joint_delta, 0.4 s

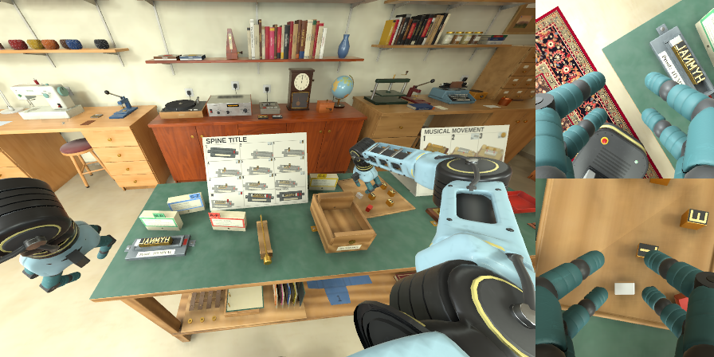R joints 101 77 -122 65 -108 70 1, 417 -705 73, -6 -46 -88, -99 12 0, 32, tips 19 -24 131, 19 24 131, -19 24 131, -19 -24 131. L joints 104 48 -94 121 -106 98 14, 476 195 221, 39 26 -88, 55 -84 0, 32, tips 19 24 131, 19 -24 131, -19 -24 131, -19 24 131. Torso joints 664. Base. Head -30 39. Camera 127 -45 580, 67 -39 -63, -50 -86 0

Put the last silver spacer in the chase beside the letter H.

R462483493481516462513501t500500500i500500499m500500500r500500500 L500500500500500500500499i500500500m500500500r500500500 B500500500
